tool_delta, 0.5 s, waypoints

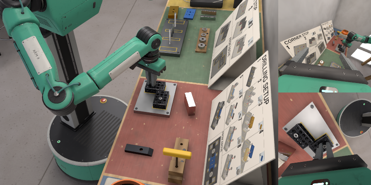R -5 832 923, 1 100 1, -79 0 62, 12. L 234 554 1342, 13 33 -93, -99 -2 -14, 110. Base. Camera 886, -5 69 72, 100 7 0

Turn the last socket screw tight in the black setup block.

R501499499501500496515 L500500500500500500500
